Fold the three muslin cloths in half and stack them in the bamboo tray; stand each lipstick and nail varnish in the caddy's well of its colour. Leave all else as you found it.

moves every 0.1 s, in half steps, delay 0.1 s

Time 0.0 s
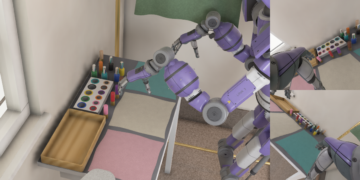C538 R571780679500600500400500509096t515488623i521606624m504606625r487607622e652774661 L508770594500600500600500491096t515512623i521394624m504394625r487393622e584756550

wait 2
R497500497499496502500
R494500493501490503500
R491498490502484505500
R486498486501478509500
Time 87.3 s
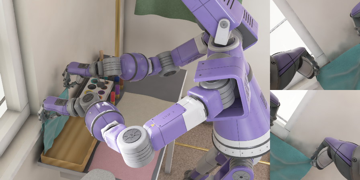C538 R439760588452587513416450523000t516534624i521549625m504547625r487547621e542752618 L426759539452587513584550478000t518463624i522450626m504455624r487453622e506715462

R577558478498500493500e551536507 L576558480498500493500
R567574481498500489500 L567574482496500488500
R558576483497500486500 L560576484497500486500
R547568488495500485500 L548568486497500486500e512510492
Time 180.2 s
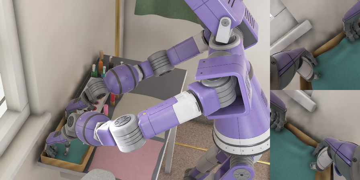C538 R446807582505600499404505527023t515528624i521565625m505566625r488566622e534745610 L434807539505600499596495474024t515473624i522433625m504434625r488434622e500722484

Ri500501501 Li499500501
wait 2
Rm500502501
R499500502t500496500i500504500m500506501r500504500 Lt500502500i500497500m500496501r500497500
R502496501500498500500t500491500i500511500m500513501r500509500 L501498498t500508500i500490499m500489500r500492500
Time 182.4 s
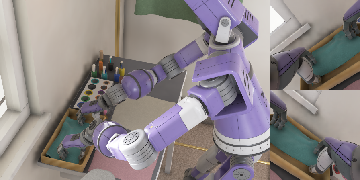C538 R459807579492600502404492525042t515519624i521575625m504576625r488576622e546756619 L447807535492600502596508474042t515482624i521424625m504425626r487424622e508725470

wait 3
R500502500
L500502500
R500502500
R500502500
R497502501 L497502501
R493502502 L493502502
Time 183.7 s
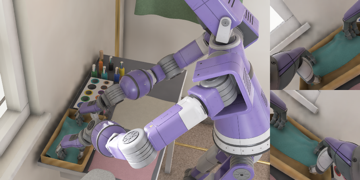C538 R457807579492600502403492525043t515517624i521575625m504576625r488576622e545755618 L446807536493600502596508474043t515483624i521424625m504425626r487424622e507726471

R483502506 L481502506
R483502504t500503500 L483502504t500497500
R483502504 L484502503
R485502505t500504499 L486502503
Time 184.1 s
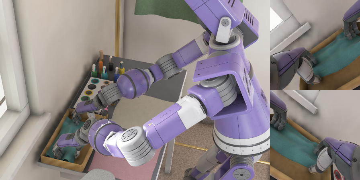C538 R454807580493600502403492525044t515517625i521575625m504576625r488576622e543754617 L442807537493600502596508474042t515482624i521424625m504425626r487424622e506726473

R488502504 L488502504
R491502501 L490502503
hold
hold
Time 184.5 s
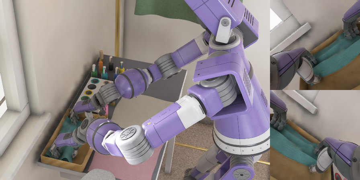C538 R452807581492600502403492525041t515520624i521575625m504576625r488576622e542753616 L440807538493600501596507474042t515481625i521424625m504425626r487424622e505726475

L498500499
Rt499500500
Rt500499500
hold
R499500502
R499496502499502502500t500499500 L499496502501500503500
R499488502 L499490502t500500499
R500482500500502504500 L497484501501498503500t500501500
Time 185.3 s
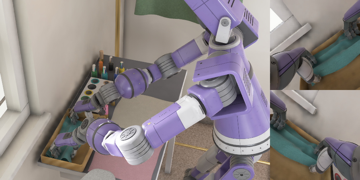C538 R451807581492600502404492525041t515519624i521575625m504576625r488576622e542753616 L440807538492600502596508474041t515480625i521424625m504425626r487424622e505726475

R496480500502500505500 L496480500502498505500
R490484503502500505500 L490482503502500505500
R485486505502500505500 L485486505502500505500
R486492503500500504500 L485492505502500505500
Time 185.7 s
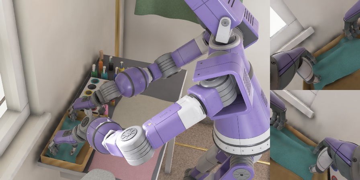C538 R450803582488599503404488526042t515519624i521575625m504576625r488576622e542753617 L438803538488599503596512475042t515481624i521424625m504425626r487424622e505725473

R486496503 L488496504
hold
hold
R500500500 L500500500
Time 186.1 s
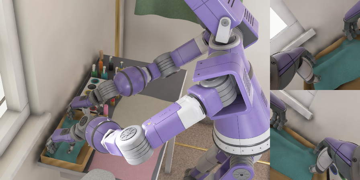C538 R448802582487599503404486526042t515519624i521575625m504576625r488576622e541752616 L436802539486599504596514475042t515481624i521424625m504425626r487424622e505725474

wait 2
R500500500499500497500t500504500i500496500m500495500r500495500 L498500499499500497500t500495500i500504500m500506500r500505500
R498500499498500493500 L497500501498500493500
R496500500498500489500t500504500i500496500m500495500r500495500 L497500501496500488500t500495500i500504500r500505500
R496502500497500484500t500500501i500499500m500499500 L496502500494500483500t500499500i500499500
R496502500494500481500t500505499i500498500m500498499 L496504500494502481500t500495499i500502500m500502499
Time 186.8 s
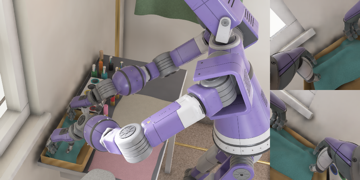C538 R447802582491600502404491526034t515522624i521572625m504571625r488571622e539750615 L436802539491600503596509475032t515477624i521428625m504430626r487429622e504724475

R496502500493500478500t500501500m500499500 L495504502493502478500t500499500m500501500
R496506500493500478500t500505499m500498500 L496504500493500478500t500498500i500501500m500501500
R493508502495500479500t501510498i500495499m500497499 L495506502493500478500t500494499i500503500m500502500
R496512500496500481500t500501500i500500501m501500500 L496512500494500481500t500501500i500501500m500499500
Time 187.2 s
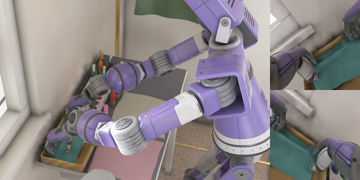C538 R447802582504600499404504526030t515525624i521570625m504569625r488570622e535746612 L436803539504600499596496474028t515474624i521430625m504432625r488430622e500721481

R496512499496500483500t500497501i500500501m500501501e476472484 L495512502496500483500m500499500e486494531
R497512501496500488500m500501501e479476492 L497510501496500488500
R497506501498500493500e485480494 L497508501497500492500
R500504500500500496500
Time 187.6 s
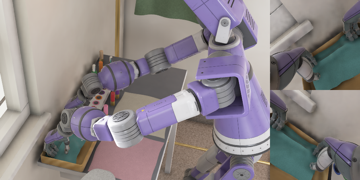C538 R447805582517598496405518526027t515527624i521569626m504569625r488570622e530741608 L435805539517598495595482474028t515474624i521431625m504431625r488430622e498720487

R500500500t500499500
hold
hold
hold
R500502500
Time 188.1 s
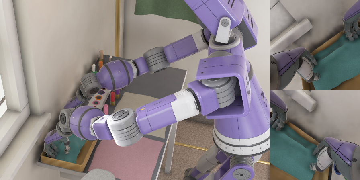C538 R447806582520598495405520526029t515525624i521569626m504569626r488570622e529739608 L435806539519598494595480475029t515475624i521431625m504431625r488430622e497720488

L500502500
R500504500 L500504500
L502504501
R503504499 L504502500
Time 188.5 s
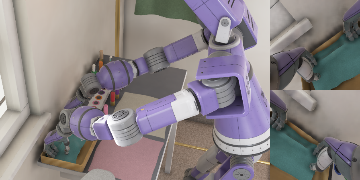C538 R447806582520598495405520526029t515525624i521569626m504569625r488570622e529739608 L435806539519598494595480475029t515475624i521431625m504431625r488430622e497721488

R507504498 L505504498
R511502498 L510502497
R514502497m500501500 L512502496
R516504497 L517504496
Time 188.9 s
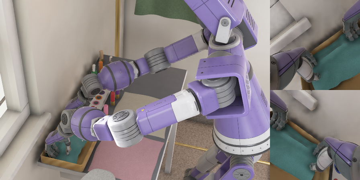C538 R448806582519598495405520525029t515525624i521569626m504568625r488570622e530741609 L437806539519598494595480475029t515475624i521431625m504431625r488430622e498721487

R517502496i500500499 L517502494
R519502494 L519502494
R519502494 L519504494501500498500
R519502494 L519502494
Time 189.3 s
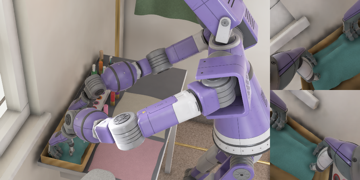C538 R451806581519598495405520526029t515525624i521569625m504569625r488570622e532743611 L440806538519598494595480475029t515475624i521431625m504431625r488430622e499720484

R519502494 L519502494i501500501
R519502496i500500501 L519502494
R519502496 L519504494m500499500
R519502494 L522504493
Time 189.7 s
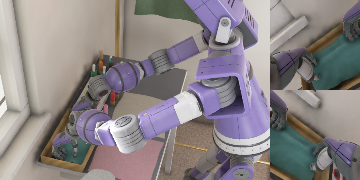C538 R455806580519598495405520526029t515525624i521569625m504569625r488570622e534746614 L443806537519598495595480475029t515475624i521431626m504431625r488430622e500720481

R519504494 L520502493
R519502496 L517502494
R517502496 L517502496i499500500
R514502497 L515502495m500501500
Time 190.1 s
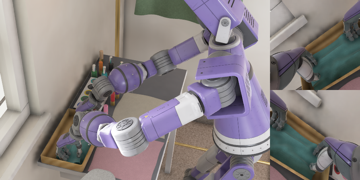C538 R459806579519598495405520526029t515525624i521569626m504569625r488570622e537748616 L448806536519598495595480475029t515475624i522431626m504431625r488430622e501720477

R512502496 L514502497
R510502497i500500499 L510502497
R507502498 L507502498i500500499
hold
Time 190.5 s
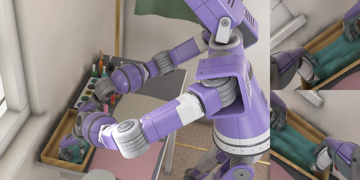C538 R462806578519598495405520526029t515525624i521568625m504569625r488570622e538749617 L450806535519598495595480475029t515475624i521431626m504431625r488430622e502720476

hold
R500502500i500500501
Lm500499500
hold
hold
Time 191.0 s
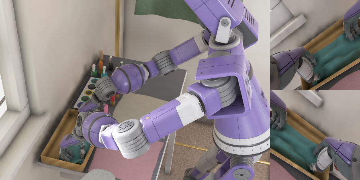C538 R462806578519598495405520525029t515525624i521568625m504569625r488570622e539749617 L450806535520598494595480475029t515475624i521431625m504431625r488430622e502720475

R500492500t500499500i500501500r500501500 L497492501t500502500i500498501m500498501r500498500
R498482499t500494500i500508500m500507501r500506500 L496480500t500508500i500491501m500491501r500493500
R496468500498500499500 L496466500t500507500
R496460500t500495500i500505500m500505500 L496462500i500495500m500495500
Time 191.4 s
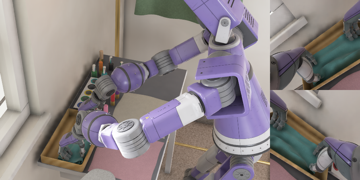C538 R462804578520598495405520526036t515522624i521573626m504573626r488573622e538749617 L450804535520598495595480475038t515479624i521426626m504426626r487426622e502719475

R497464501 L500462500
R497474501499500502500 L505464498501500503500
R498486499500500504500 L516466491502500507500
R499490497502500507500 L528470487503500510500
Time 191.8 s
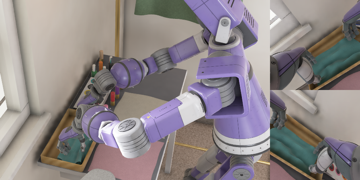C538 R461797578519598494405520525042t515519624i521576626m504576626r488576622e537748619 L450796535518598495595481475044t515482624i521423626m504423626r487423622e502716472

R500494496503500508500 L543474482503500510500
R500494496502500507500 L553480479503500510500
R498496495502500507500 L555486478503500510500e530490454
R498498493502500507500 L555490478503500510500e531490458
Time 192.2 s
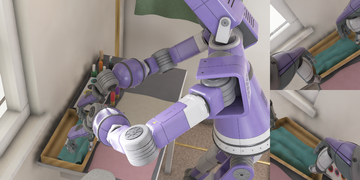C538 R461796577514599496404514526042t515519624i521576626m504576626r488576622e538748619 L459791531511599497596489474044t515482624i521423626m504423626r487423622e508714463

R498500489502500507500 L552494481502500507500
R496500488502500507500 L548498482500500504500
R496502483502500505500 L548504482501500503500
R493500478502500505500 L547504484
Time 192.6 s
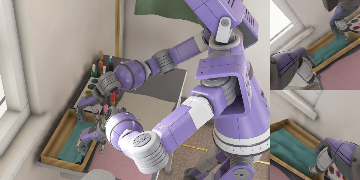C538 R460796575509600497404509526042t515519624i521576626m504576626r488576622e539749618 L470789527505600498597495474044t515482624i521423626m504423626r487423622e514713455

R492500469500500504500 L547506484501500503500
R492502465500500504500 L545506483
R490504460502500505500 L547510484501500503500
R487504455502500505500e485492466 L546512485
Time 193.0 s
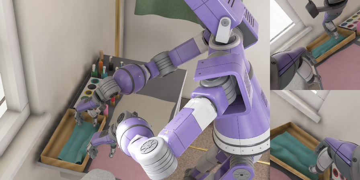C538 R458796570506600498404507526042t515519624i521576626m504576626r488576622e537749614 L478790524503600499597497474044t515482624i521423626m504423626r487423622e519713450

R487504450500500504500e480484467 L547516484501500503500
R487504450500500504500e478478468 L546518485
R488504453500500504500e478476468 L542518486501500503500
R488506457500500504500e479476471 L537518488
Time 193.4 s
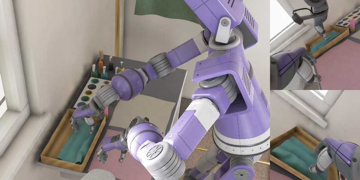C538 R456797560503600499403503526042t515519624i521576626m504576626r488576622e534746607 L488793521501600500597499474044t515482624i521423626m504423626r487423622e524714446

R491504469e483480478 L527514491499500502500
R495502479501500503500e489486485 L517510494
R498500489 L510506497
R500500496
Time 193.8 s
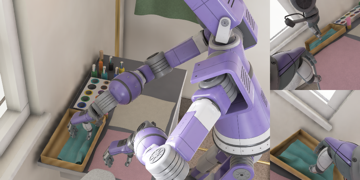C538 R454798553501600499403501526042t515519624i521576626m504576626r488576622e530742602 L494796519500600500597500474044t515482624i521423626m504423626r487423622e527715445

L502502501
hold
hold
R500504500
R501510498e497496501
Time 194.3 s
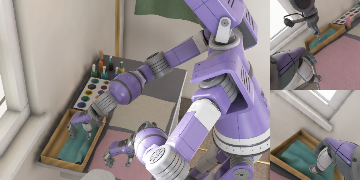C538 R454798552500600500403500526042t515519624i521576626m504576626r488576622e530742601 L494797519500600500597500474044t515482624i521423626m504423626r487423622e527715445

R503516497e496494500
R503520499e496494499
R501524498e500498496
R501528498e498498493 L500500500
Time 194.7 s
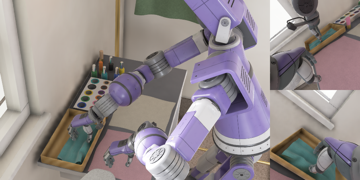C538 R454801552500600500403500526042t515519624i521576626m504576626r488576622e529741601 L494797519500600500597500474044t515482624i521423626m504423626r487423622e527715445

R500526500e498498493
R497520501e498496495
R497516501
R497512501
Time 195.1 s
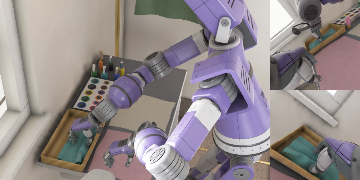C538 R454806552500600500403500526042t515519624i521576626m504576626r488576622e529740599 L494797519500600500597500474044t515482624i521423626m504423626r487423622e527715445

hold
hold
hold
R500502500
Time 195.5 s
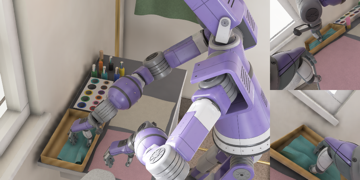C538 R454807552500600500403500526042t515518624i521576626m504576626r488576622e529740599 L494796519500600500597500474044t515482624i521423626m504423626r487423622e527715445

R500504500
R500506500
R500508500
Ri500499500
hold
Rt501501500
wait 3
Rt501495500i500506499m500506500r500506500
R497508501t501492500i500510499m500510500r500508500
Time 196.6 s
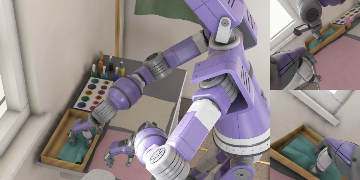C538 R453807552500600500403500526042t515518624i521575626m504575625r488576622e529740598 L494797519500600500597500474044t515482624i521423626m504423626r487423622e527715445

R495506502t501491500i500510499m500510500
R495506502t501491500i500506500m500508500
R495506502t501492500i500500501m500506500
R495506502t501493500i500498501
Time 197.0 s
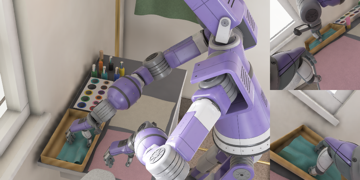C538 R452807552500600500403500526058t515512624i521586625m504584625r488583622e529740598 L494797519500600500597500474044t515482624i521423626m504423626r487423622e527715445

hold
Ri500499500m500501501
Rt501500501m500502501r500498500
Rt500507500i500497500m500499500r500496500
Rt500512500i500495500m500498500
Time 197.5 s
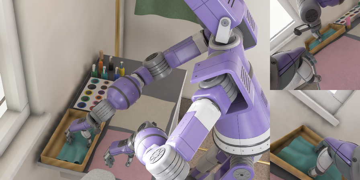C538 R452807553500600500403500526061t515509624i521583625m504586625r488582622e529740597 L494797519500600500597500474044t515482624i521423626m504423626r487423622e527715445

R499508502t500510500i500496500r500499500
R495508502t500501500i500502500m500502500r500505500
R494508504t500491500i500509500m500505500r500510500
R494508504t500489500i500511500m500507500r500510500
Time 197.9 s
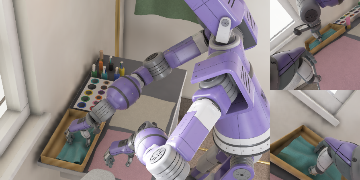C538 R452807552500600499403500526053t515514624i521580625m504584625r488581622e529739597 L494796519500600500597500474044t515482624i521423626m504423626r487423622e527715445

R494508504t500489500i500509500m500506501
R495508502t500490500i500506500m500505501
R497508503t500490500
Rt501491499i501503499
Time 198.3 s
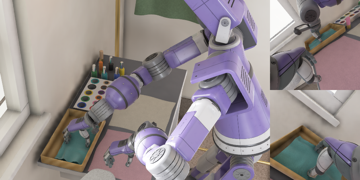C538 R450807553500600500403500526069t515506625i521591626m504588625r488591622e528739596 L494797519500600500597500474044t515482624i521423626m504423626r487423622e527715445

R499508502i501502499m500505500
Rt501492499m500506501
hold
Rm500507501
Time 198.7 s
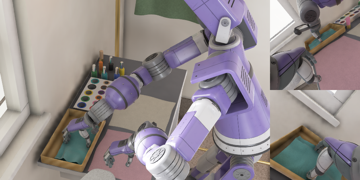C538 R450807553500600500403500526074t515501624i521592625m504589625r488591622e528739595 L494797519500600500597500474044t515482624i521423626m504423626r487423622e527715445

R501508503500500500500i500499500
R501506503t500503500i500494500m500499500r500498500 L497500501t500499500i500502499m500502499r500501500
R501498503499500497500t500510500i500489500m500491500r500492500 L492496503
R499488502500500496500t499514500i500486500m500488500r500489500e491486507 L483492504501500498500i500501500m500501500
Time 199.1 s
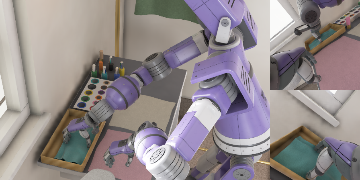C538 R450807553499600500403499526076t516499624i521589625m504590625r488590622e528739596 L494796519500600500597500474042t515482624i521425625m504424625r487424622e527715445

R499476504498500493500t499514500i500488500m500488500r500489500e485476511 L476486506500500496500
R499468502498500493500t500512500i500495500m500495500r500495500e487476512 L469482509500500496500
R499470504498500493500t500504500i500497500m500496500r500495500 L463482512500500496500
R500474506498500493500t500503500 L459486512498500493500
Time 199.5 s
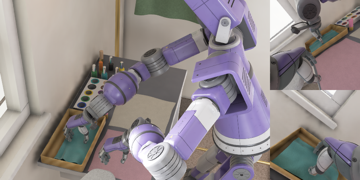C538 R450802553503600499403504526047t515515624i521577625m504578625r488579622e526735598 L489793521503600500597497474042t515481624i521425625m504424625r488424622e525714446

R500484511497500490500t500499500i499500500m500499500 L456490513498500493500
R504492519497500490500t500507500i499496500m500498500e491486518 L456494515498502493500e470492523
R506496528497500490500t500502500i500499500m500499500e491484531 L456496515498502493500
R510498540497500490500t500504500i500498500m500498500e495490541 L453496516497500492500
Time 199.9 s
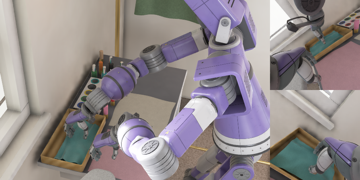C538 R450799556509600497404510526041t515519624i521574625m504575625r488576622e525733601 L480792523508600498596492474042t515481624i521425625m504424625r488424622e520713449

R513500545497500490500t500499500i500502500m500501500e502498546 L455496517497500492500
R514498548497500490500m500501500 L454496519498500493500
R513500545497500490500m500501500 L455498517498500493500
R512500543497500490500 L453500516498500493500
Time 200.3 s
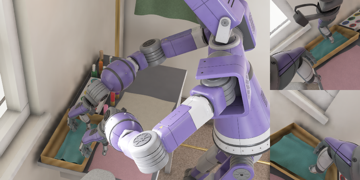C538 R453799565516599496405517525041t515519624i521575625m504575625r488576622e525732610 L471791527514599497595486474042t515481624i521425625m504424625r488424622e514712455

R511500534497500490500 L452500518497500490500
R509500531497500490500 L451504518497500490500
R509502527497500490500 L448506519495500490500
R507502526499500491500 L448510519495500490500
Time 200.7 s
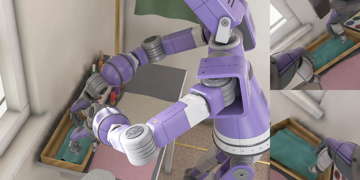C538 R455799573522597494406523525042t515519624i521575625m504575625r488576622e526732616 L461791530520598495594479474042t515481624i521425625m504425625r488424622e508712462

R509502523497500490500 L450512519498500489500
R507502522497500490500 L452516518498498489500e472502551
R506504517497500490500 L459516517497498490500
R505504510499500491500 L467518513497500492500
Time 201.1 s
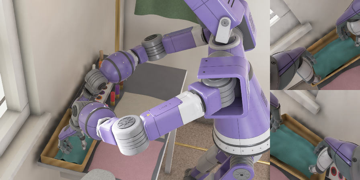C538 R457799577529595492408530525042t515519624i521575625m504575625r488576622e526732619 L451794534529595493592470475042t515481624i521425625m504424625r488424622e501713473

R502510507498500493500 L477526509498500495500
R502514501 L486532508499500497500
R500522500 L494534504
R500526500 L497534503500500500500
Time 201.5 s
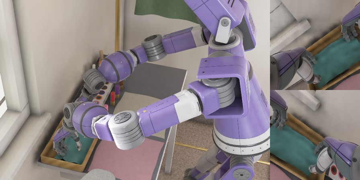C538 R458801578533594491409534524042t515519624i521575625m504575625r488576622e526732618 L447799536533594491591466476042t515481624i521425625m504424625r488424622e499716481

R500522500 L497528501
R500514500 L499520502
R500508500 L500510500
L500504500
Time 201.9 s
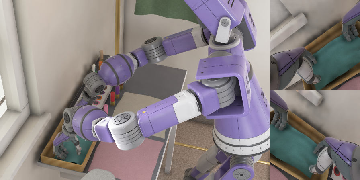C538 R458805578533594491409534524041t515519624i521575625m504575625r488576622e527734617 L446804536533594492591466476042t515481624i521425625m504425625r488424622e499719483

hold
Ri500500501
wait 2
Ri501500500 L500502500
R500502500501500498500
R503502499i501501500 L500502500
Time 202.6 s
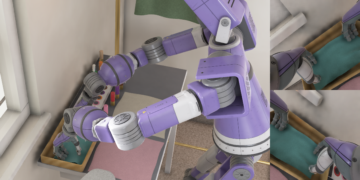C538 R458805578532594491409533524041t515519624i521575626m504575625r488576622e527734617 L446805536533594492591466476042t515481624i521425625m504425625r488424622e499720483

R505502498 L503502499
R507502498 L507504498
R509502499m500501501 L510502497
R511502498i500501500 L511502498
